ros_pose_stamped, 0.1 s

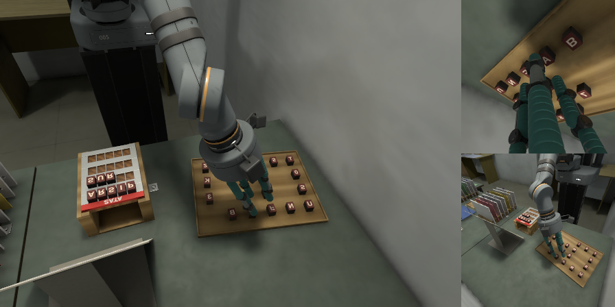R 690 229 57, 9 38 -92, -22 -90 -39, 38. Camera 1000 29 562, -65 27 -71, 34 94 5
pose: {position: {x: 0.6898, y: 0.2287, z: 0.0574}, orientation: {x: -0.973, y: 0.117, z: -0.024, w: 0.197}}
gripper: {position: 0.0385}

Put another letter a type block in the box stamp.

pose: {position: {x: 0.6909, y: 0.2276, z: 0.0537}, orientation: {x: -0.973, y: 0.117, z: -0.028, w: 0.198}}
